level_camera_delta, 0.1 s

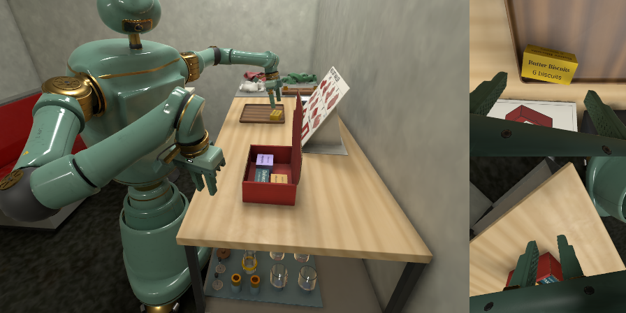R -81 358 481, 10 98 17, -87 0 50, 26. L 201 403 1259, 19 98 -7, 38 -1 92, 104. Base. Camera 1300, -2 50 87, 100 4 0

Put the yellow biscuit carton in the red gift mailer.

R500500500 L500505499 B500500500
